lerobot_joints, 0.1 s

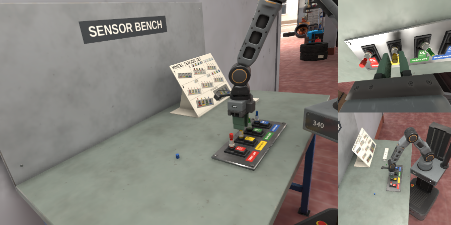R joints 40 30 127 0 23 20, 332 -229 79, 0 0 -100, -87 -50 0, 22. Torso joints 545. Base. Camera 794 404 435, -28 -90 -34, -93 34 -13
{"j1.pos": 40.0, "j2.pos": 30.1, "j3.pos": 126.5, "j4.pos": -0.1, "j5.pos": 23.0, "j6.pos": 20.1, "grip.pos": 23, "t1.pos": 545.2, "forward.pos": 0.0, "left.pos": 0.0, "turn_left.pos": 0.0}

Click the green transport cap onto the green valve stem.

{"j1.pos": 40.1, "j2.pos": 28.8, "j3.pos": 126.7, "j4.pos": -0.1, "j5.pos": 24.1, "j6.pos": 20.1, "grip.pos": 30, "t1.pos": 545.2, "forward.pos": 0.0, "left.pos": 0.0, "turn_left.pos": 0.0}
